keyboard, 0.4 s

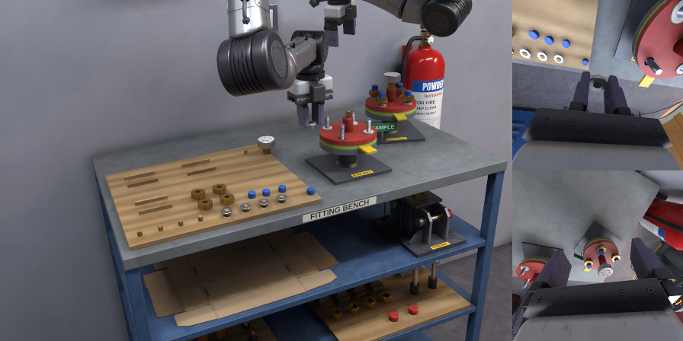R 239 317 1628, 7 99 15, 61 -16 78, 94. L 105 426 1199, -1 100 1, 93 0 37, 25. Base. Camera 609, -2 42 91, 100 6 0

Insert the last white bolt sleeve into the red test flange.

L> d71 r2 w47 x6
